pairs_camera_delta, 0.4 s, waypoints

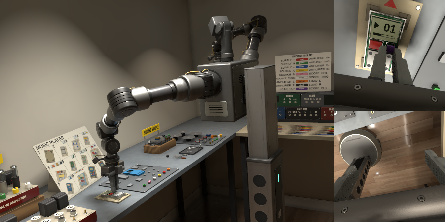R 355 -217 2244, 9 98 16, 55 -19 82, 110. L -241 358 1580, 7 98 18, 51 -19 84, 12. Base. Camera 623, -9 -98 -16

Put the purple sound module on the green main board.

R: position x=+1 y=+0 z=-1 rotation rx=+0.0 ry=+0.0 rz=+0.0 | L: position x=+2 y=+4 z=-1 rotation rx=+2.7 ry=-1.0 rz=+4.5 grip=-2 | base forward=+0 left=+0 turn_left=+0.0
